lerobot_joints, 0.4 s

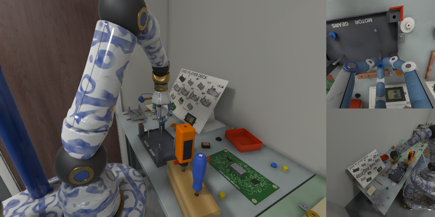R joints 14 19 47 110 -16 57 -1, 424 176 91, 0 1 -100, 75 66 0, 11, tips 0 -13 146, 12 7 146, -13 7 146. Torso joints 466. Base. Camera 36 -347 437, 56 73 -40, 79 -61 0
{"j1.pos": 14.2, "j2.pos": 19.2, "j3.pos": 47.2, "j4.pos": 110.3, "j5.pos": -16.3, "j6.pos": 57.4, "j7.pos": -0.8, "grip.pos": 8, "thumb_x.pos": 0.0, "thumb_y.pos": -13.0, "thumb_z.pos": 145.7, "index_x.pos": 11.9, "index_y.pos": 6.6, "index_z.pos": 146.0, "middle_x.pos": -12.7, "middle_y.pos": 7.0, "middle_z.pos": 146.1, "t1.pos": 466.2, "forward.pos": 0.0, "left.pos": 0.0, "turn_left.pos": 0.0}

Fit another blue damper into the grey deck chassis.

{"j1.pos": 13.9, "j2.pos": 19.8, "j3.pos": 46.7, "j4.pos": 111.1, "j5.pos": -16.8, "j6.pos": 56.6, "j7.pos": -0.6, "grip.pos": 0, "thumb_x.pos": 0.0, "thumb_y.pos": -6.5, "thumb_z.pos": 142.4, "index_x.pos": 2.9, "index_y.pos": 1.6, "index_z.pos": 141.5, "middle_x.pos": -2.3, "middle_y.pos": 1.2, "middle_z.pos": 140.4, "t1.pos": 466.3, "forward.pos": 0.0, "left.pos": -0.2, "turn_left.pos": 0.0}
